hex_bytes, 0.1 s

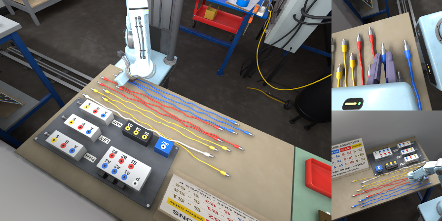R -174 632 630, -70 63 34, 45 1 89, 12. Camera 665, 8 82 56, 100 -9 0

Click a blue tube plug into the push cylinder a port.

86079577C7F075F872E83
